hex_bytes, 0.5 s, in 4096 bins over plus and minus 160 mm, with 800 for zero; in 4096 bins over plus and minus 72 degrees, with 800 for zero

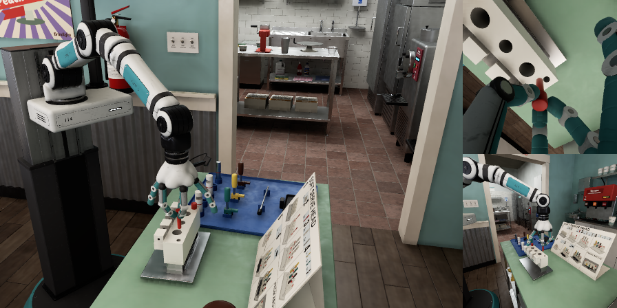R -133 554 912, 0 100 1, -20 1 -98, 12, tips 0 -14 145, 89 -29 145, 9 11 146, -8 11 146, -90 -29 145. Camera 756, 0 39 92, 100 -1 0

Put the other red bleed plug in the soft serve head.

8108B888680380585DFFF800800800800800800800800800800800800800800800
